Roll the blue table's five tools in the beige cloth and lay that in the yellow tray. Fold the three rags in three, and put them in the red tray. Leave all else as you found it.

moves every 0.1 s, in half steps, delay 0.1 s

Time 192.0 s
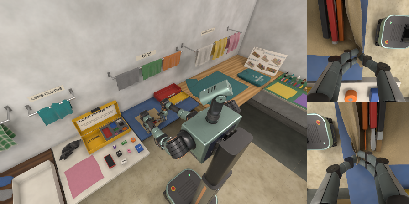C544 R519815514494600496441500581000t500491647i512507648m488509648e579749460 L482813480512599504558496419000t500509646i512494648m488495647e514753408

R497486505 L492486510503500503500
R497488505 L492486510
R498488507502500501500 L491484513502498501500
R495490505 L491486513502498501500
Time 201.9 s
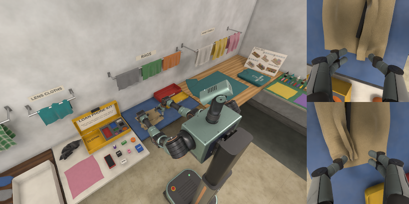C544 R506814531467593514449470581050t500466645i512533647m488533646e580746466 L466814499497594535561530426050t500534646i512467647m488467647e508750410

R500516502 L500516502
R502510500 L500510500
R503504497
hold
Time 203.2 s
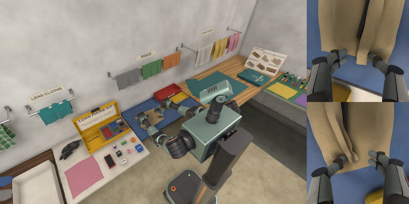C544 R505817533467593514449470581050t500466645i512533647m488533646e579743469 L465818501497593536561530427050t500534646i512467647m488467647e506748411

hold
hold
R502496500
hold
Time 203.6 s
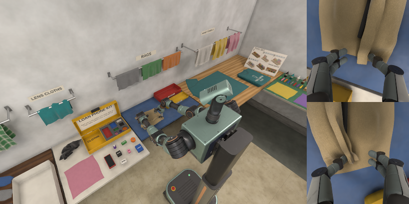C544 R505817533467593514448470580050t500466645i512533647m488533646e578743470 L465818501497593536561530427050t500534646i512467647m488467647e505748411

hold
hold
hold
B502500500
B504500500
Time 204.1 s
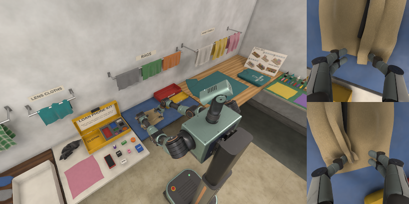C544 R505817533467593514448470580050t500466645i512533647m488533646e578742470 L465818501497593536561530427050t500534646i512467647m488467647e505748412

B507500500
B508500500
B509500500
B509500500
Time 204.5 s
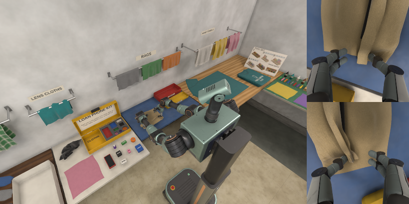C544 R502817536467593514448470580050t500466645i512533647m488533646e576742472 L463818504497593536561530426050t500534646i512467647m488467647e503747414

B510500500
B508500500
B506500500
hold
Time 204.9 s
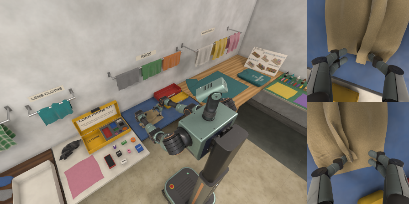C544 R501818539467593514448470580050t500466645i512533647m488533646e574742475 L461818507497593536561530426050t500534646i512467647m488467647e501748417

hold
hold
L501496498
hold
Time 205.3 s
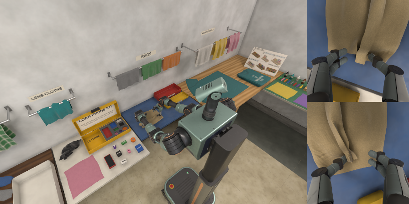C544 R501817538467593514448470580050t500466645i512533647m488533646e574743475 L461818506497593536561530427050t500534646i512467647m488467647e501748417

hold
R505498495 L503498495 B502500500
R508496490 L508496490 B504500500
R511498485 L511498485 B507500500
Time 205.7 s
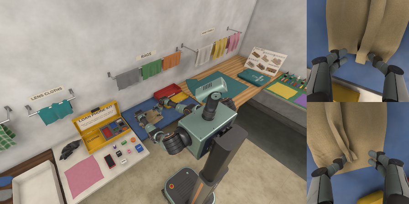C544 R501817538467593514448470580050t500466645i512533647m488533646e574744475 L461817506497593536561530427050t500534646i512467647m488467647e502749417

R514498482 L512498483 B510500500
R517498477 L516498480 B513500500
R517500477 L517498477 B514500500
R519500475 L519498475 B515500500
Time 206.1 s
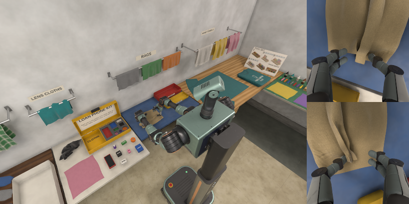C544 R501817539467593514448470580050t500466645i512533647m488533646e575750473 L461818506497593536561530427050t500534646i512467647m488467647e503753416

R520498472 L520498472 B515500500
R518496473 L519498475 B514500500
R515498478 L515498478 B512500500
R512498483 L514498482 B510500500
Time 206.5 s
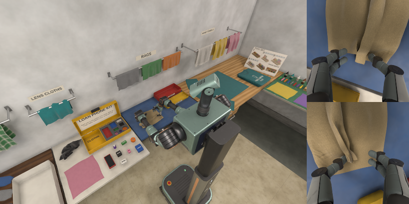C544 R501817538467593514448470580050t500466645i512533647m488533646e574755471 L461817506497593536561531427050t500534646i512467647m488467647e504758417

R511498487 L511498487 B507500500
R508496492 L506498490 B504500500
L503496495
hold
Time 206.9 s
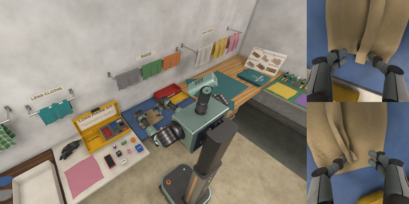C544 R501817538467593514448470580050t500466645i512533647m488533646e574757471 L461817506497593536561530427050t500534646i512467647m488467647e504759417

hold
hold
hold
L500498500
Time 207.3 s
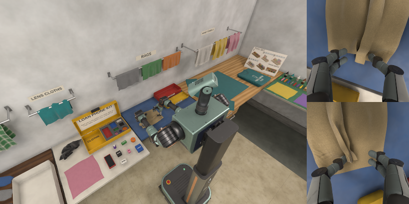C544 R501817538467593514448470580050t500466645i512533647m488533646e574757471 L461817506497593536561530427050t500534646i512467647m488467647e504759417

R500498502 L498496500
R499498504 L497496503
R497496505 L495496505
R495494505 L492498508
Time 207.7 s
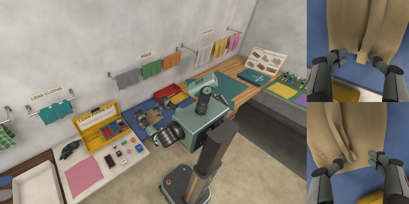C544 R501817539467593514448470580050t500466645i512533647m488533646e573756472 L460817507497593536561530427050t500534646i512467647m488467647e503759418

R496492507 L490498511
R496490507 L492498510
R496488507500502500500 L492494510
R496490507 L494492510
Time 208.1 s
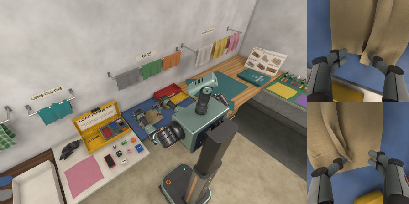C544 R499816541467593514449470580050t500466645i512533647m488533646e572755474 L458817510497593536561530426050t500534646i512467647m488467647e501756420

R496490507 L494490510
R496490507 L494488508
R496492507 L494488508
R495494505 L494490508
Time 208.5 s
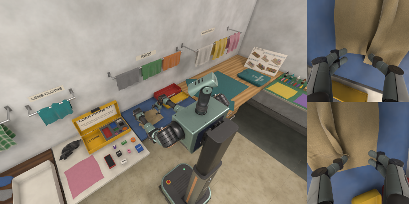C544 R498814543468593514449470581050t500466645i512533647m488533646e571753476 L456815512497593536561530427050t500534646i512467647m488467647e499754422

R497494505 L496492507
R499494502
R500496500 L500494502
R500496498
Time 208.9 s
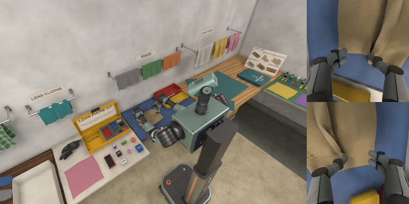C544 R497814544468593514449470581050t500466645i512533647m488533646e571752477 L455814513497593536561530427050t500534646i512467647m488467647e498753423

hold
L501498498
hold
B501500500
B508500500
B521500500
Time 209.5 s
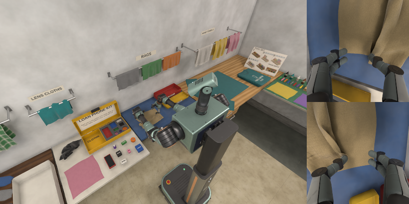C544 R497813544467593515449470581050t500466645i512533647m488533646e570752478 L455814513497593536561531427050t500534646i512467647m488467647e497753424

B536500500
B545500501
B546500501
B540500501
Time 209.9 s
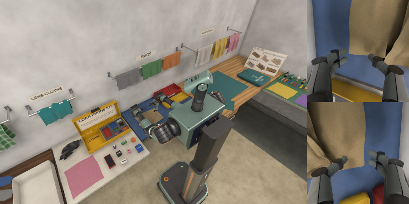C544 R486814559468594514449470581050t500466645i512533647m488533646e560751492 L444815528497593536561530427050t500534646i512467647m488467647e487753438

B529500500
B513500500
R508490490
hold
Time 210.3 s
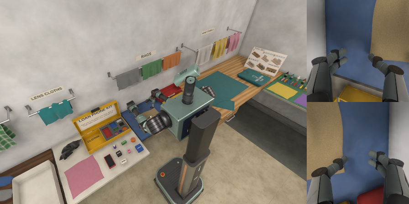C544 R481814565468594514449470581050t500466645i512533647m488533646e556752497 L440815534497593536561530427050t500534646i512467647m488467647e483754443

hold
hold
hold
hold
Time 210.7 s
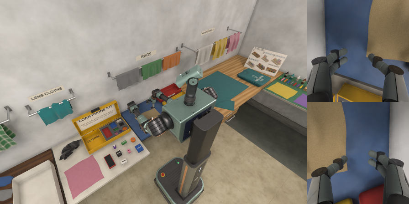C544 R482814564468594514449470581050t500466645i512533647m488533646e556751498 L441814533497593536561530427050t500534646i512467647m488467647e483753443

hold
hold
hold
hold
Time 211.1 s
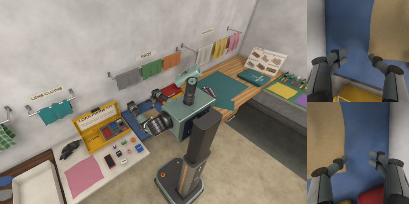C544 R482814564467593514449470580050t500466645i512533647m488533646e556752498 L441814533497593536561531427050t500534646i512467647m488467647e483753443

R503500497498500499500t500507500i500492500m500493500 L501500498498500499500t500492500i500507500m500507500
R507500494495498497500t500501500i500499500m500499500 L505498495495500497500t500498500i500501500m500501500
R510500491492498494500t500506499i500495499m500495499 L508498492493502496500t500493498i500505499m500505499
R514500488490498492500t500504500i500495500m500495500 L512500489490502492500t500495500i500505500m500505500
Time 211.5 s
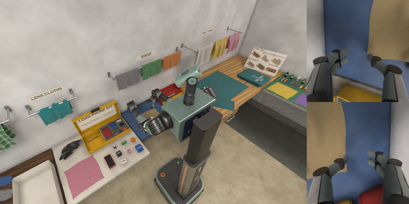C544 R483814563470595511447474581043t500470645i512529647m488530646e555751499 L441814532499594533561527425042t500529645i512470646m488470646e483752444

R519500483487496489500i500495500 L515502486486502491500
R522504480485496487500t500503501i500496501m500496501 L515502484483504490500t500497501i500504501m500504501
R520504483485496487500t500504500i500496500m500496500 L517502484483504488500t500497500i500504500m500504500
R522504482485496487500t500505499i500496499m500496499 L517502484483504488500t500494498i500505499m500505499
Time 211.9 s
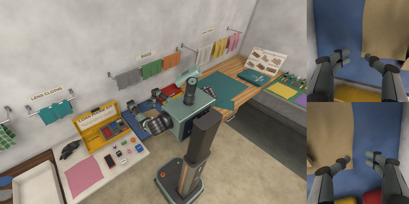C544 R487815560478597500444487582032t500475645i512524647m488524647e555748501 L444815529506597522561514422031t500524646i512476647m488476647e480749447

R520502483487496489500t500502500i500498500m500498500 L515502486483504490500t500499500i500502500m500502500
R517502484487496491500t500504499i500496499m500497499 L513500487486502491500m500501500
R513502487490496492500t500499500i500501500m500501500 L510500489490502494500
R508498492495498495500i500501500m500500501 L508500492493502496500
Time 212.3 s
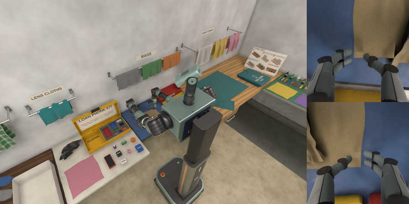C544 R490816557484598492441497581026t500478645i512521646m488521646e554746504 L447816527513598512560502420028t500523645i512478647m488478646e477744451

R505498495497500497500t500498501m500501501
hold
hold
hold
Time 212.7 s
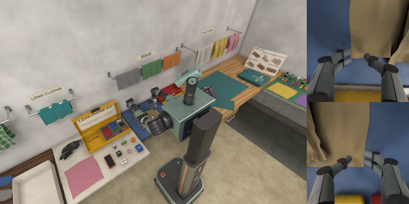C544 R491816556486599490441500581029t500476645i512522646m488522647e553745505 L447816526514598510559500420028t500523645i512478647m488478646e477743452

R503500497 L503500497
R503502497 L503502497
R505504495 L505504497
R505506495 L507506496
R504508493500498502500 L509508494
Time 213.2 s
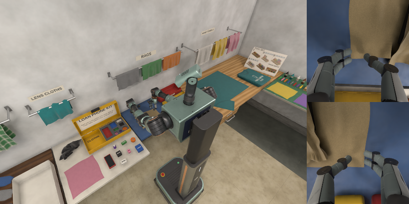C544 R491818556486599490441500581029t500476645i512522646m488522647e554746504 L448818526514598510559500420028t500523645i512478647m488478646e477743451

R505508495 L507508494
R505506495 L505506497
R505504495 L505502497
L503500497
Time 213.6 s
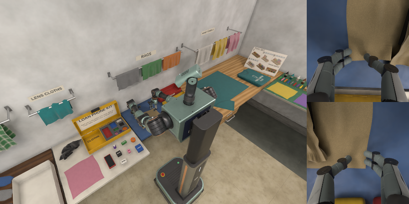C544 R492819555486598490440500580029t500476645i512522646m488522647e554747504 L449820526514598510559500419028t500523645i512478647m488478646e478744451

hold
hold
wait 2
R501500498 L501500498
R500502498 L503502497
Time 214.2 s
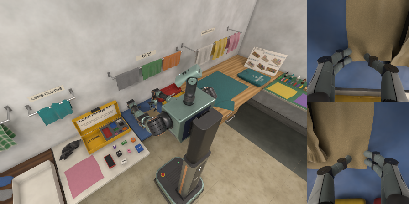C544 R492820555486598490440500580029t500476645i512522646m488522647e554747504 L449820526514598510559500420028t500523645i512478647m488478646e478744451

R500504498 L503504497
L503504497
hold
Lm500499501
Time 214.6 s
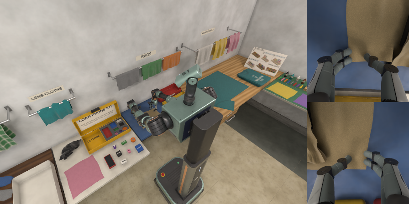C544 R492820555485598490440499580028t500477645i512522646m488521646e554746504 L449820526513599511559501420027t500523645i512478647m488479646e477743452

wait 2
R503502495t500505500i500496500m500496500 Lt500495500i500505500m500503501
hold
Rt500505500i500496500m500496500 Lt500495500i500505500m500504501
R503502497t500505500i500496500m500496500 Lt500495500i500505500m500504500
Rt500505500i500496500m500496501 Lt500495500i500505500m500505500
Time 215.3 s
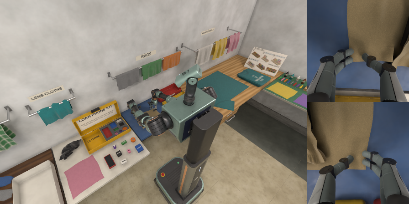C544 R492820555485598490440499580018t500482645i512517646m488517646e554746504 L449820527513599511559501420017t500517645i512483647m488482646e477743452

Rt500505500i500496500 Lt500495500i500505500
Rt500505500i500496500m500496501 Lt500495500i500505500m500504501
Rt500505500i500496500m500495500 Lt500495500i500505500m500504501
Rt500505500i500496500m500495500 Lt500495500i500506500m500504501
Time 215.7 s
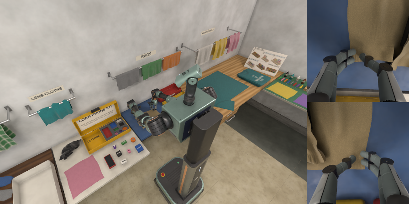C544 R491820555485598490440499580006t500489645i512512646m488512646e554746504 L449820527513599511559501420005t500510646i512490647m488487647e477743452

Rt500505500i500496500m500495500 Lt500495500i500506500m500505500
Rt500505500i500496500m500496500 Lt500495500i500506500m500505500
R503504495t500505500i500495500m500496500 Lt500495500i500506500m500505500
Rt500505500i500495500m500496501 Lt500495500i500506500m500504501
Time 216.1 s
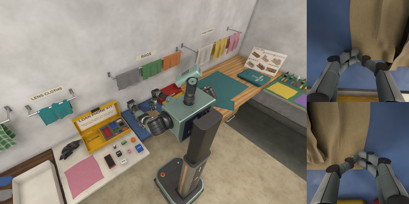C544 R491820555485598490440499580000t500495646i512508646m488507646e554746504 L449820527513599511559501420000t500505646i512495647m488491646e477743452

Rt500504500i500495500m500497501 Li500505499m500504500
Ri500495500m500497501 Lm500504500
Ri500494499m500495500 L503506495m500505500
Ri500497499m500497500
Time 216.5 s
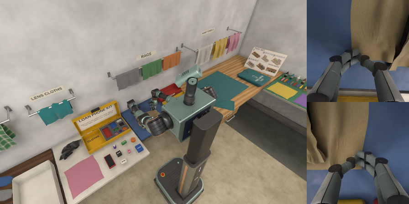C544 R491820555485598490440499580000t500495647i512504647m488504647e554746504 L449820527514599511559501419000t500504647i512496648m488495647e477743452

Rt500507497i500495498m500496499 Lm500505500
Rt500513494i500491496m500493497 L504504493t500494497i500506497m500502499
Rt500518490i500487493m500488494 Lt500488494i500511495m500506497
R505504495t500518490i500487493m500488494 Lt500482491i500515493m500510495
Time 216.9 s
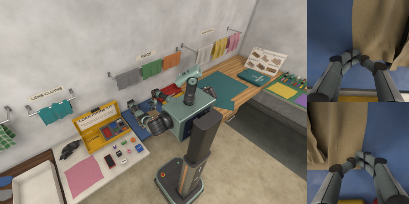C544 R491820555485598490440499580000t500498646i512503647m488503646e554746504 L449820526514599511559500419000t500503646i512497648m488497646e477743452

Lt500482490i500516492m500512494
L503504495m500511495
hold
hold
hold
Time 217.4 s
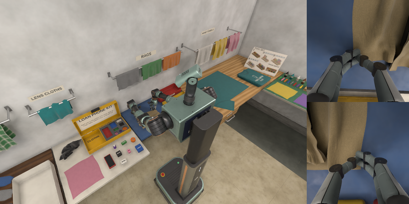C544 R491820555485598490440499580000t500499645i512503646m488503646e554746504 L449820527514599510559500419000t500501645i512498647m488497646e477743452

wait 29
L501498498500500500500
hold
hold
hold
L501498498
hold
hold
hold
Ri500488494 L503500495t500485491i500514493m500510495
R505502495502500500500t500507495i500496497m500497497 L504504493500498502500t500494495i500506496m500503498
R505502495504502499500t500490499i500510499m500511500 L504504493501498504500t500511499i500490499m500489500
R507502494504502499500t500478500i500515500m500520501 L504502493501500504500t500522500i500482500m500487500
